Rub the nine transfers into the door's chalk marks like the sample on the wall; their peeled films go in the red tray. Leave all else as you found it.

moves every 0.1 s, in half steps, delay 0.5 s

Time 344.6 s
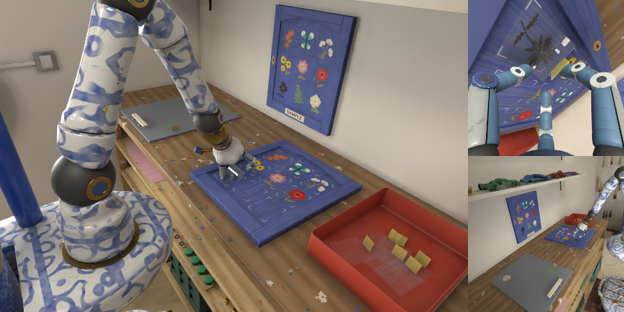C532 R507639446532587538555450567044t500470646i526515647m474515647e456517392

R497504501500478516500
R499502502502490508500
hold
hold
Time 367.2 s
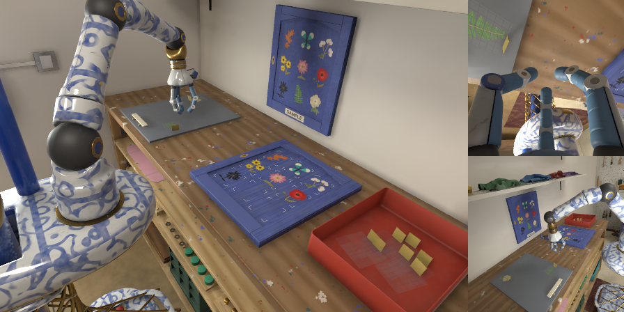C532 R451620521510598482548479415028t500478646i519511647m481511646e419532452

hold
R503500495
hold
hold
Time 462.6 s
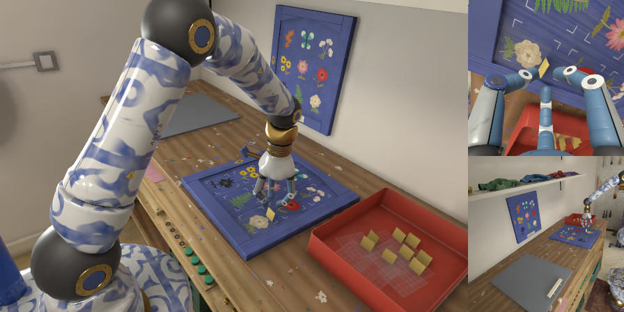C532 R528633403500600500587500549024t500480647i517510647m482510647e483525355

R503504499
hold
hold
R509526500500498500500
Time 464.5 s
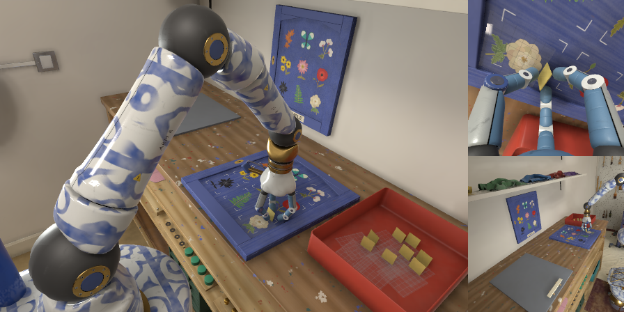C532 R531644402500600500586500551024t500480647i517510647m482510647e488530359

R495502497500498500500t500506500i495497500m504497500
R495502497t500506500i494497500m504497500
Rt500506500i494497500m505497500
Rt500506500i494497500m505497500
Rt500506500i494497500m505497500
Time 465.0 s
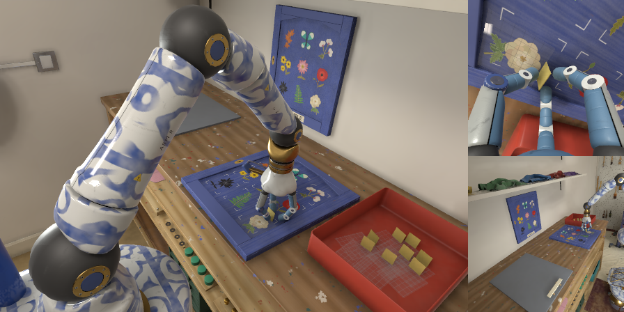C532 R531644402500600500586500550023t500481647i517510647m483510647e488530359

Rt500506500i494496499m505497500
Rt500501499i497498499m505497499
Ri499499499m506496499
Rt500505497i495496497m504497497
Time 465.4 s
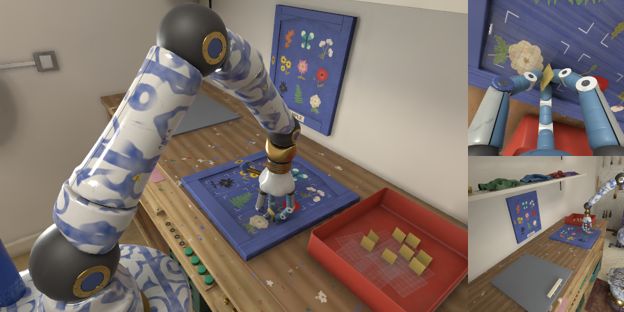C532 R530644402500600500586500551008t500489647i510506648m488507647e488529358

R504504502t500511496i490493494m507495495
R506504515499496502500t500517492i482489487m515491488
R507504524500490500500t500522487i475484480m524486481
R505504523508490490500t500522486i474483478m525484480
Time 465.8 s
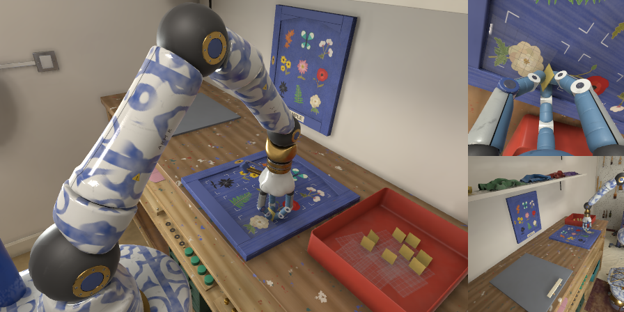C532 R530644402500600500586500551002t500490647i507505648m492505647e488529358

R500502512515494481500
R499502502519498474500
R497502496519498469500m524484480
R496502495520500468500
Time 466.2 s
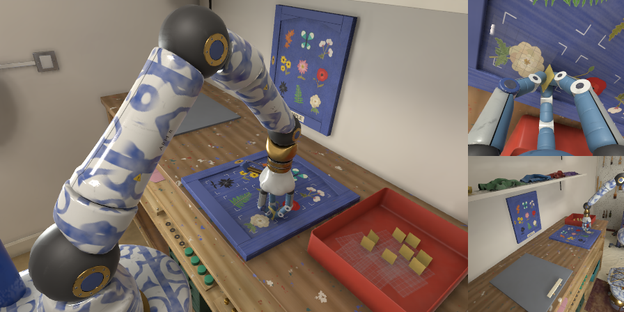C532 R530644404500600500584500554000t500493647i505505647m494505646e489531360

R494500494522500469500
R493500492521500470500
R493502492521500470500
R490504492521502470500
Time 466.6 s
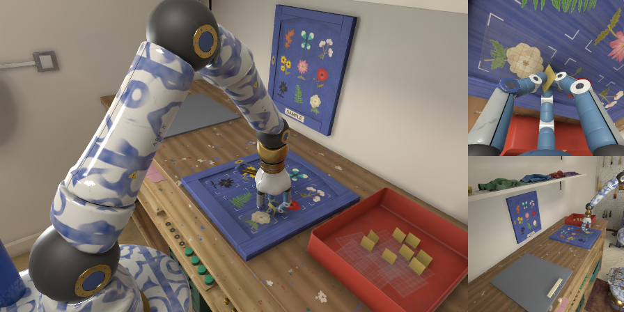C532 R530644406517598511581480556000t500494646i504505647m494506646e482526357

R493502492521502470500
R493502492519500469500
R496504491519500469500
R499504493512502479500
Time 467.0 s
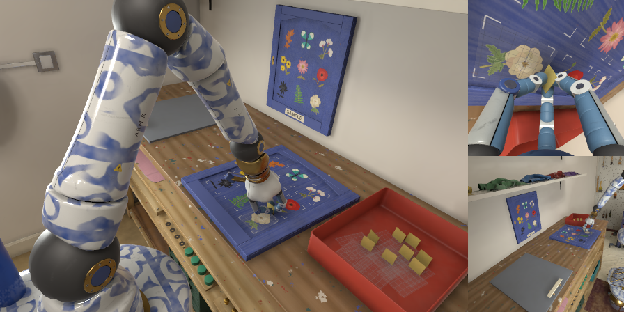C532 R529643405537589526573455551000t500494646i504506647m494506646e472522359

hold
hold
hold
hold
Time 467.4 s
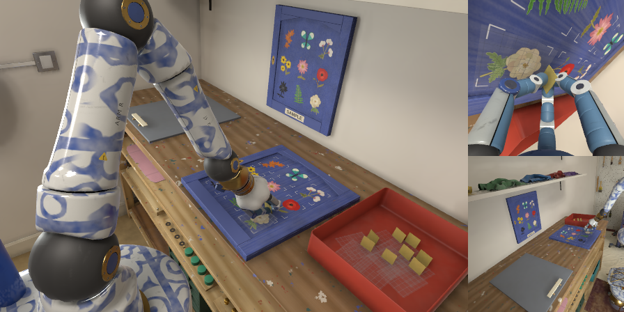C532 R527642404554575538562434542000t500495645i504506647m494506646e459525368

Rt500510494i486490490m513491491
Rt500499500i500499500m500499500
Ri501500500m499500500
Rt500498500i501500500m499500500
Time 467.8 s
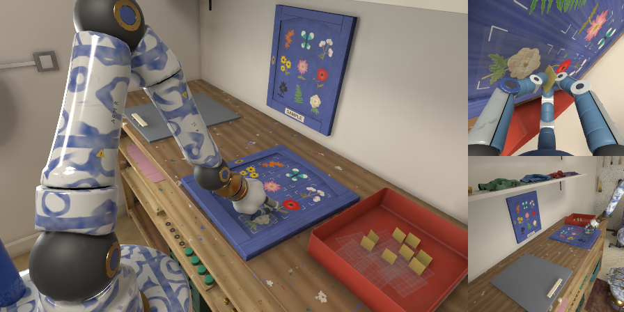C532 R526641404557572539560431540000t500495645i504506647m494506646e457526370

Rt500498500i501500499m499500499
Rt500497500i502500499m498500499
Rt500494500i506501499m496500499
Rt500493501i506500500m496499500
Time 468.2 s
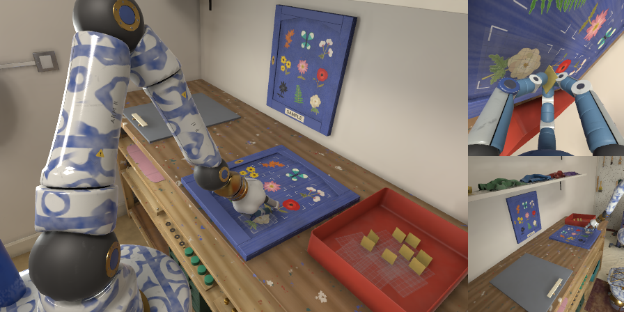C532 R527641404557572539560431540002t500493646i506508648m493508647e456526370

Rt500492501i505500500m496499500
Rt500494501i502499500m497498500
Rt500495501
Rt500498501
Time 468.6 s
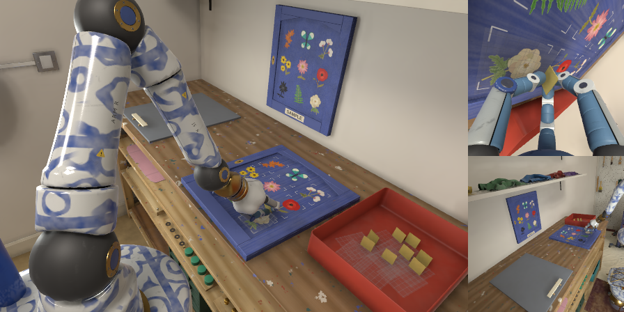C532 R527642404557572539560431541007t500490645i508508647m491509646e456526370

Rt500502499i494495497m506496497
Rt500508496i487491492m514492492
Rt500514493i480488487m520489487
R505504498t500509496i487491491m514492491
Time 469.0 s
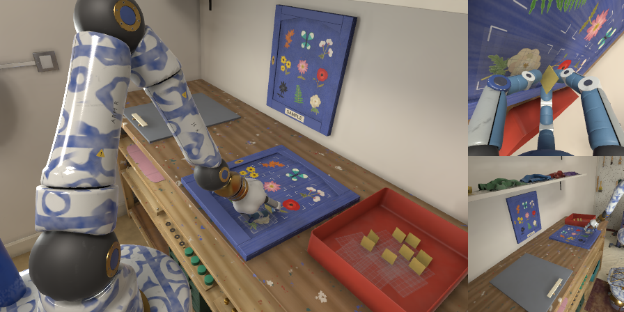C532 R527642404557572539560431541015t500484646i513509647m486508647e456526370

R505502498t500495501i502500499m499500499
R506500494499498502500t500483504i516508503m485508503
R506498485496496507500t500479504i520511504m481511504
R506496481492492511500t500482503m483509503
R505496482490484515500t500492501
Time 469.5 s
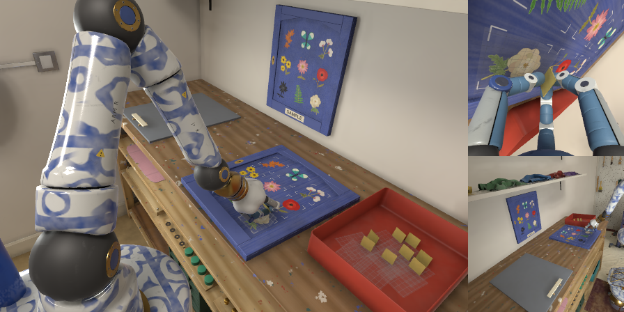C532 R527642404557572539560431541000t500491642i505504643m494504643e457526370

R504498484489480517500i504502500
R504498484489478517500m498501501
R504496489488478514500t500501500
R503496490490480510500
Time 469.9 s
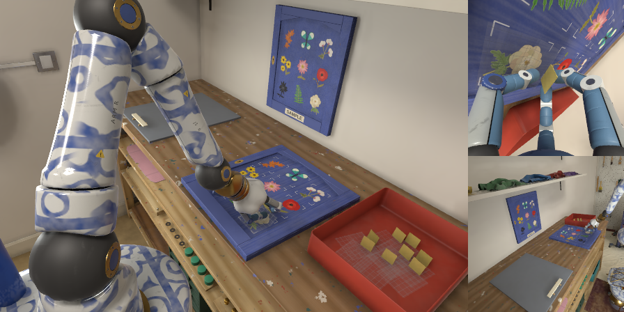C532 R527641402554575539561434543032t500474646i520511646m480512646e460523365

R499502493490484510500
R499504493490484510500
R501508494491484509500
R503502495494486506500e560506415
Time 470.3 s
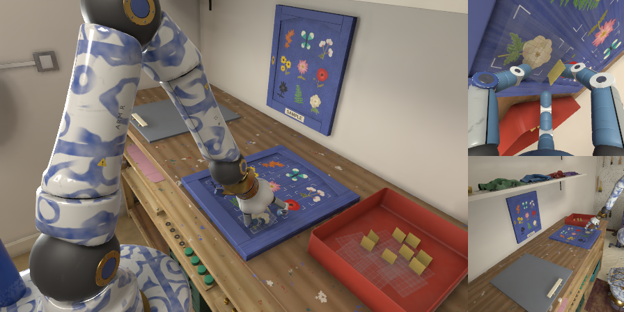C532 R526640399540583538561444557044t500469647i526515647m474515646e469519352

R503500499494486506500
R507496499495486504500
R501504498496482511500
R498508499499476518500
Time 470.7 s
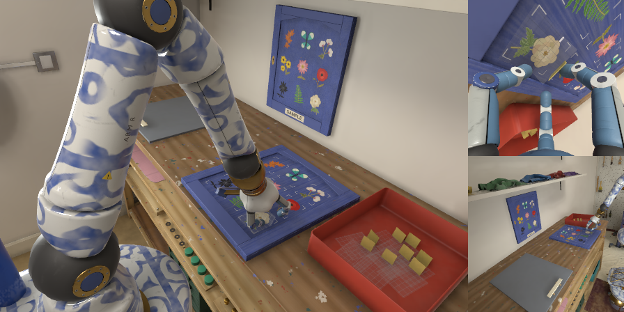C532 R526639397529589535556454569044t500470647i526515647m474515647e480518340

R501506498503480515500
R502502501502488508500
R499502502501496503500
R502504501
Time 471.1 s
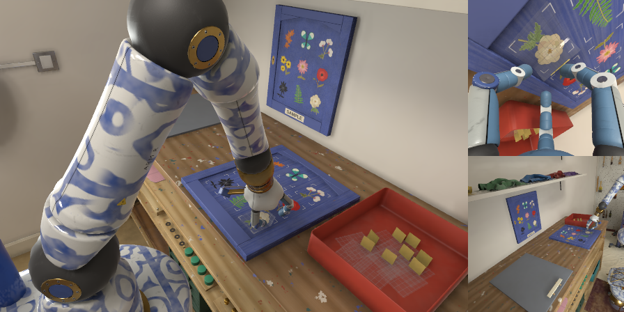C532 R526639396522592534550460577044t500470647i526515647m474515647e493522325

hold
hold
hold
R502506501
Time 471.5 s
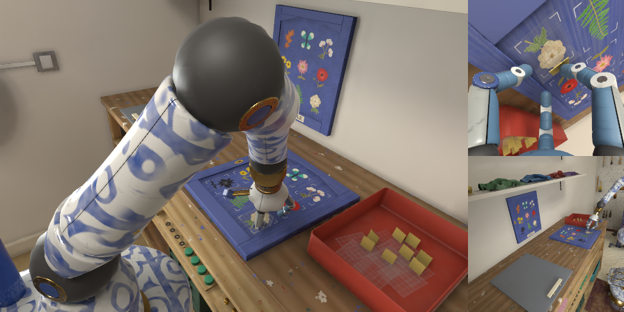C532 R525639396512593536545463581044t500470647i526515647m474515647e501528315

hold
hold
R503504499499498502500
R502506501500488509500
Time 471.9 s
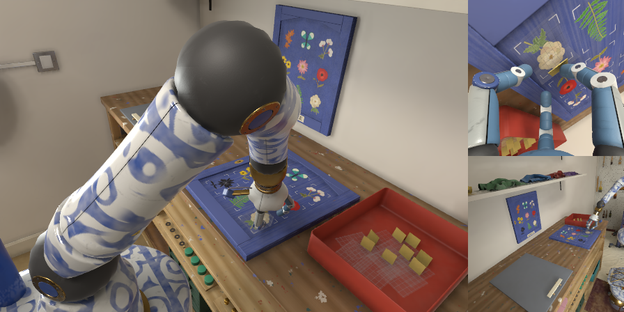C532 R525639396511593536545463581044t500470647i526515647m474515647e501528315

R500506500500478516500
R503508499504474523500
R502508501505474528500
R503510504504474530500
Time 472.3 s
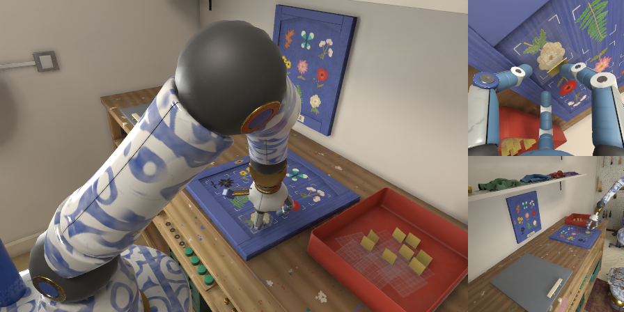C532 R525639396510593536544464582044t500470647i526515647m474515647e502529315

R502510505504474530500
R498510508503476524500
R499510511502478522500
R499510513501480519500
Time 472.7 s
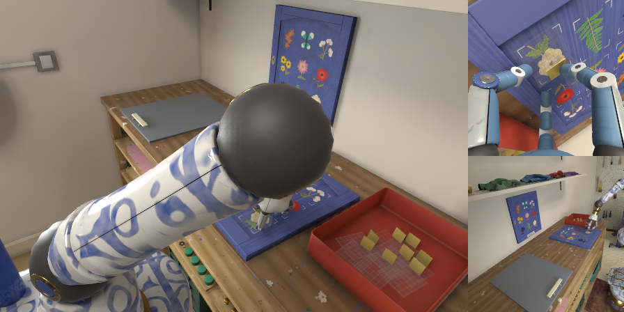C532 R524640396491592537536468588044t500470647i526515647m474515647e514543304

R499508513498480517500
R494506515492478502500
R493506517485476485500
R496506511484480475500
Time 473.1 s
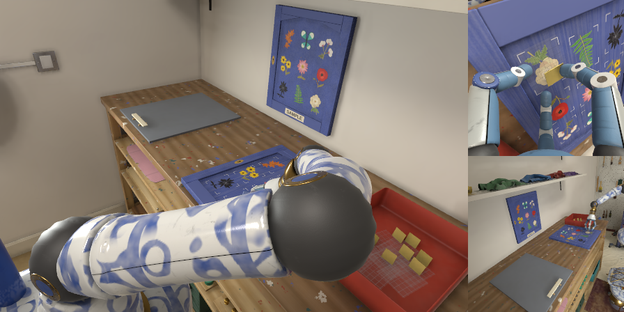C532 R522642398467588535525472593044t500470647i526515647m474515647e523560301

R499506506485486473500
R499508502486490472500
R499508502486492472500
R499508502486492472500e472450544
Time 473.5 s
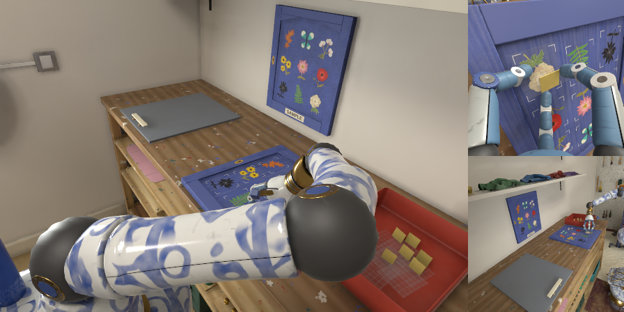C532 R521643401462590522508479597044t500470647i526515647m474515647e527563310

R499510502486494472500e471454545
R496510503486494472500e469454549
R496508503485494473500e467456548
R499504502491496484500
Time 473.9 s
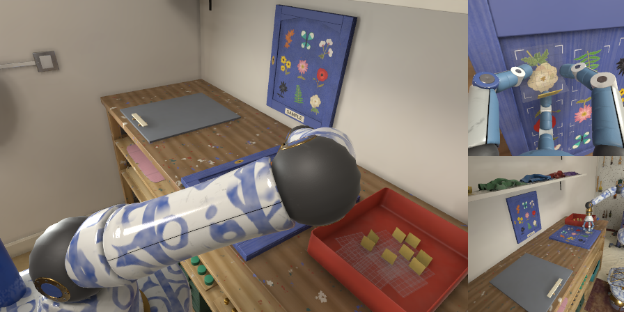C532 R521644401477597512499487599044t500470647i526515647m474515647e523553319

hold
hold
R503504499500500500500
Rt500503500i498499500m503498500
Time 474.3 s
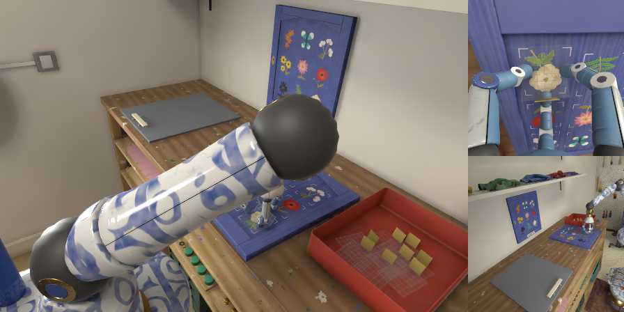C532 R521645401497600501493498600044t500470647i526515647m474515647e518546328

R505506498500502500500t500505500i496498500m505497500
Rt500505500
R506506501500502500500t500505500i496498500m505497499
R508504502500502500500t500505500i496498500m505497499
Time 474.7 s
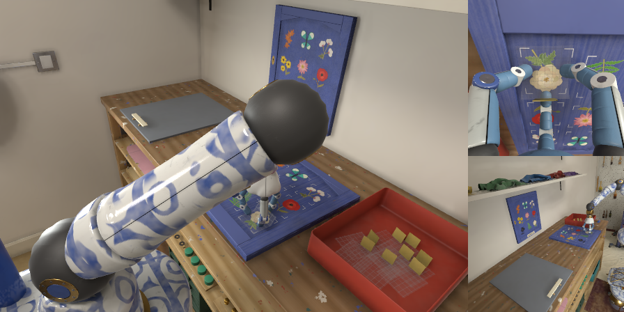C532 R521645401500600500492500600044t500470647i526515647m474515647e517545329

R507504504500504500500t500505500i496498500m505497500
R507504504t500505500i496497500m504498500
R507504504500502500500t500505500i496497500m504498500
R508502502500502500500t500505500i496497500m505497500
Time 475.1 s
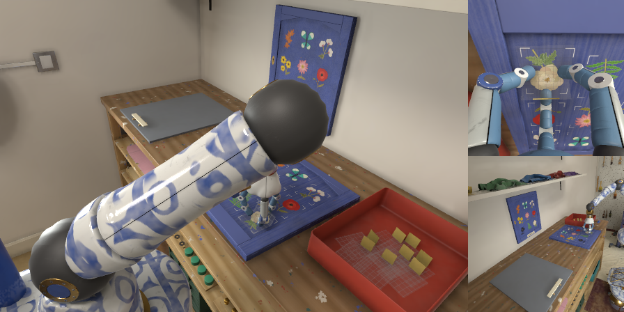C532 R521645401500600500493500600034t500476647i522513647m478512647e517545329

R508502502500504500500t500505500i496498500
R509502505t500505500i495498500m505497500
R509504505t500505500i495498500m505497500
Rt500505500i495497500m505497500
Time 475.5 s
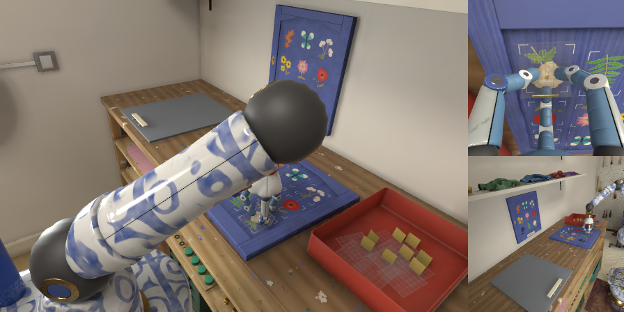C532 R522646402500600500495500600021t500483647i517510647m484509647e517545330

R504504500t500505500i495497500m505497500
R506502501t500505500i495497500m505497500
Rt500505500i494497499m501499499
R503504499t500506496i491496494m511494493
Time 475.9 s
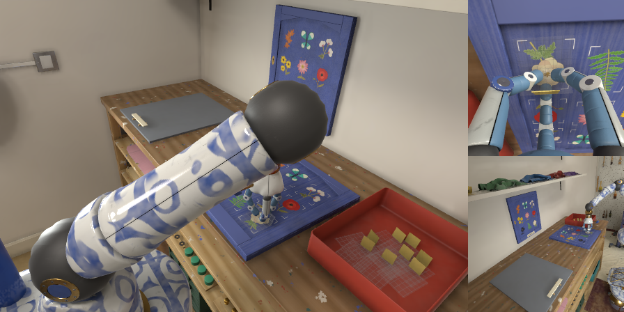C532 R523646403500600500497500600011t500488647i513508647m489507647e517546331

Rt500511492i485493489m518489487
Rt500513491i482491487m521487485
Rm519487486
hold
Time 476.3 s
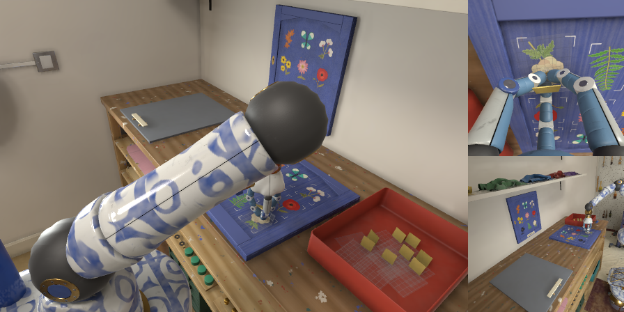C532 R524645403500600500497500600003t500493647i509504648m491506648e517546331

hold
R502504501502506501500
R502504501502512501500
R503504499499514502500m518487487
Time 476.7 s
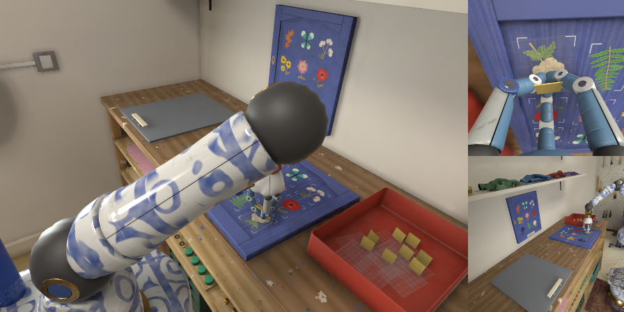C532 R524646403500600500497500600000t500494645i507503645m493505646e517546331

R503504499499514502500i482493489
R504504502495508509500
R505506503490504518500
R509508505486500526500
R511512504481500531500t500514492i482491488m520488486
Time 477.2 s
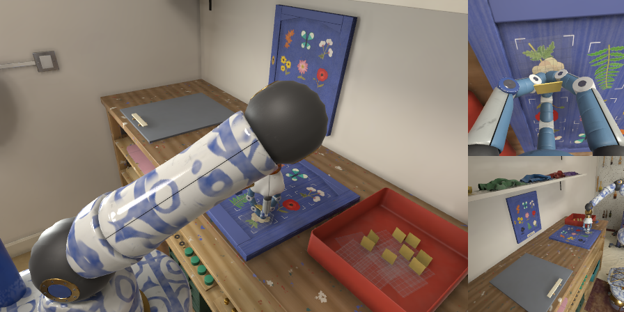C532 R524646403500600500502500600000t500494645i507502645m493505646e517545331

R511510506480500532500
R510510503483500532500t500516490i480490485m522486483e521556537
R508510502488500521500t500518489i477489483m524485481
Rt500519488i476489482m524485480
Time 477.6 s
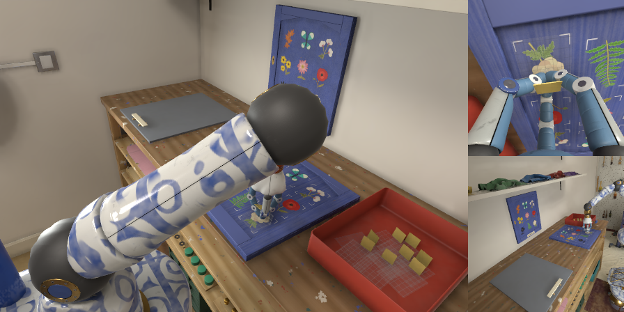C532 R524646403489599494507507600000t500494645i507502645m494505646e520550333

hold
hold
hold
hold
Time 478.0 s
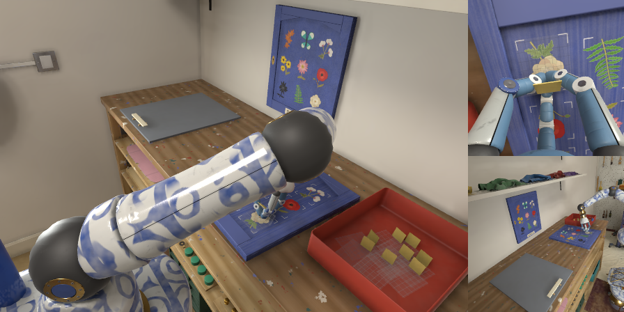C532 R525646403470594483505519598000t500494645i507502645m495505646e525562340

Rm523484481
hold
hold
R500510500500498500500
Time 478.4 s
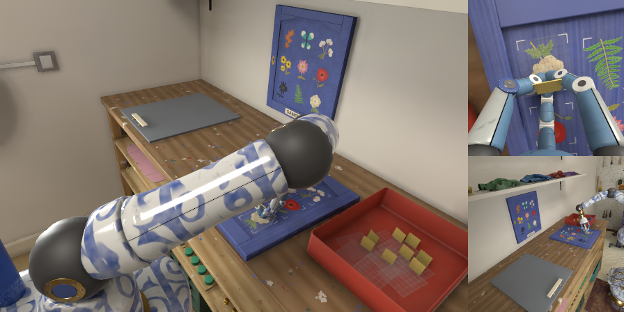C532 R525646403469593482505520598000t500494645i508501645m495505645e525562340

R500510500500490500500
R501510498500482500500
R501510498500478500500
R503510499500478500500
R503510499500480500500t500518489
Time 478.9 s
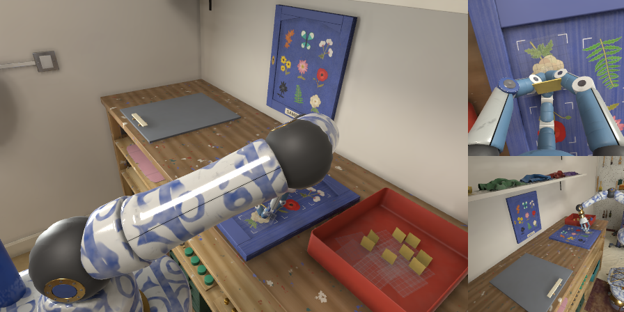C532 R525646403469593482504520598000t500494645i508501645m495505645e525562340

R503510499500482500500
R503510499500488500500
hold
hold
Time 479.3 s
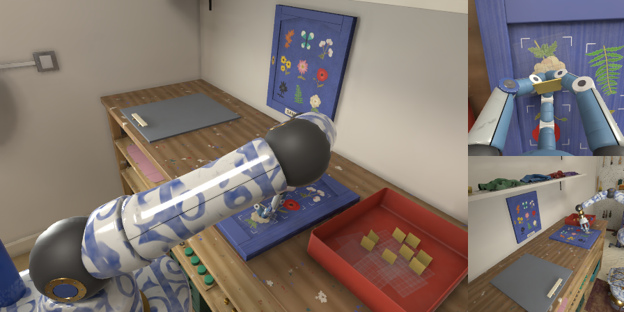C532 R525646403471593478491520597000t500495645i508501645m495505645e524562342

R501504498
R501498498
R499492497502500496500
R497486496506504494500t500515491i479490485m521485483
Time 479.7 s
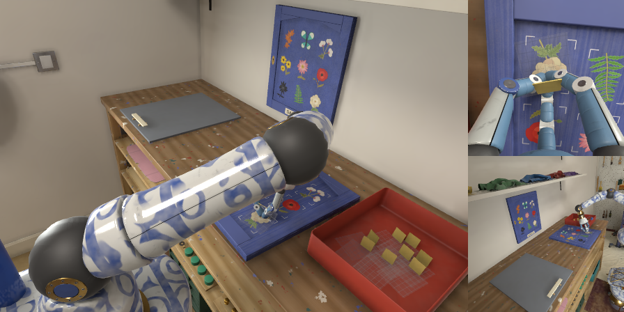C532 R525646403473593476482520596000t500495645i508501645m495505645e524563343

R496484495509510487500t500512493i483493489m517487487
R497484494513516480500
R492484493518518476500e475436454
R490486492519520474500
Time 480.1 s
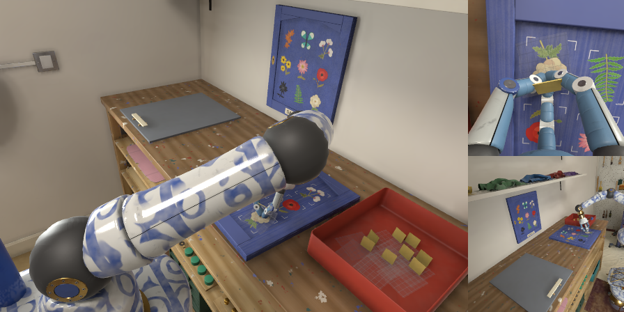C532 R524644403475594477483520597000t500495645i507502645m495505646e524561343

R492486493520520477500
R492488493519518478500
R496494495512512486500
hold
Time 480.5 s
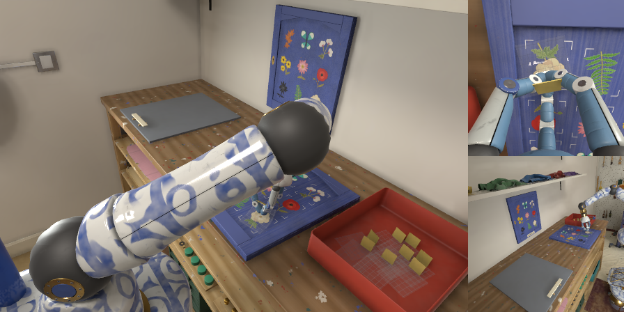C532 R523641402487599489496511599000t500494645i508502645m495505646e520552335

Rm518487486
hold
hold
hold
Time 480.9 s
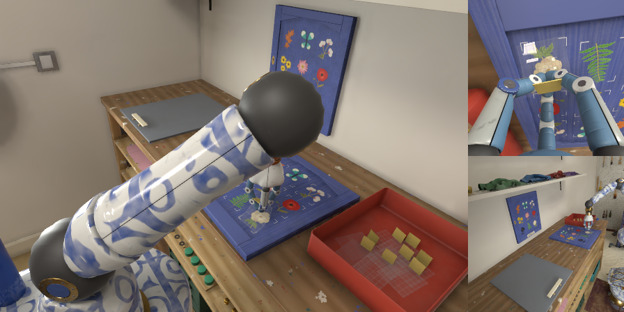C532 R521638401500600500507500600000t500494645i508502645m495505646e514541329

R497494496
R490486492
R487482491
R485486490m518486486
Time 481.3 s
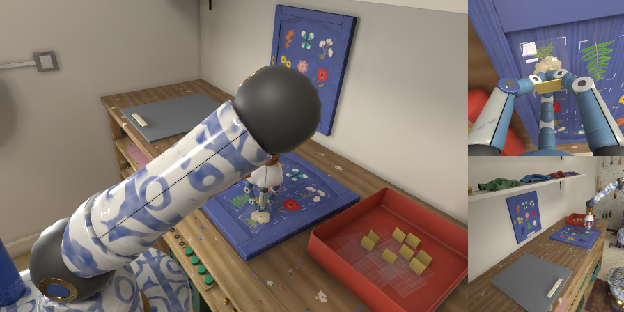C532 R522638401500600500508500600000t500494645i508502645m495505646e514541328

R483488489
R484482487i483493490
R487454491500494500500t500512493e473472483
R494428490500490500500e468470476
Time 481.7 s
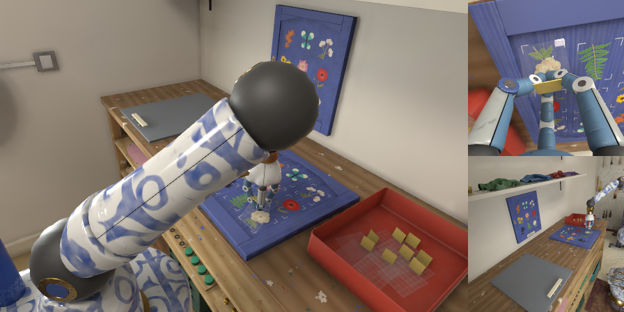C532 R520636400500600500508500600000t500494645i508502645m495505646e512538327

R518422480500490500500t500513492i482492488m519486484e470474468
R545432468499490502500t500515491i480491486m522485482
R573460454t500517490i477490484m524483480
R592486445t500518489i476489483m525483478
